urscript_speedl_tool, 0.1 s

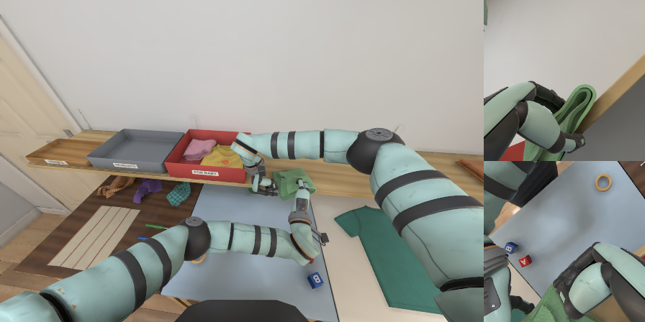R 113 440 344, 86 50 -10, -51 86 -4, 0, tips 18 37 67, 14 40 104, 5 37 63. L 208 460 376, 16 50 85, -9 87 -49, 35, tips 13 -16 105, 18 -64 106, 4 -64 106. Base. Head 0 40. Camera 793, 0 65 76, 100 0 0

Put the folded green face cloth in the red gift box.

speedl(in_tool([0.000, 0.000, 0.000, 0.00, 0.00, 0.00]), a=5) # right
rq_move(255) # right
set_thumb([0.000, 0.000, 0.000]) # right
set_index([0.000, 0.000, 0.000]) # right
set_middle([0.000, 0.000, 0.000]) # right
speedl(in_tool([0.002, -0.006, -0.014, 0.00, 0.00, 0.00]), a=5) # left
rq_move(174) # left
set_thumb([0.000, -0.017, 0.001]) # left
set_index([-0.001, 0.026, 0.001]) # left
set_middle([0.000, 0.025, 0.001]) # left
set_base([0.000, 0.000, 0.00])
set_head([0.00, 0.00])
